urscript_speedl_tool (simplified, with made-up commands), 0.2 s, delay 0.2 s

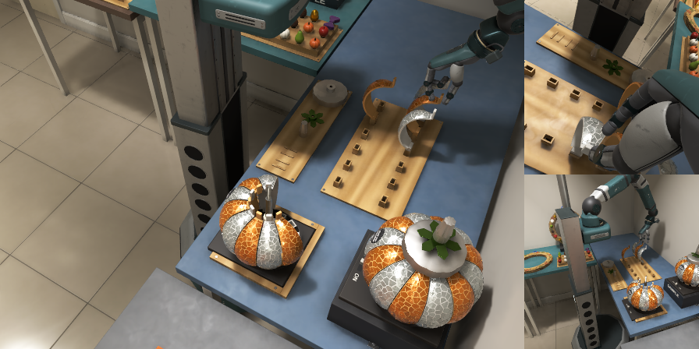R 422 765 819, 2 95 -30, -81 19 56, 7, tips 16 31 125, 15 62 125, 6 44 74. Base. Camera 978, 0 79 61, 100 0 0

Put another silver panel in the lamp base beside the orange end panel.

speedl(in_tool([0.000, 0.000, 0.000, 0.00, 0.00, 0.00]), a=5)
rq_move(237)
set_thumb([0.000, 0.000, 0.000])
set_index([0.000, 0.000, 0.000])
set_middle([0.000, 0.000, 0.000])
set_base([0.000, 0.000, 0.00])
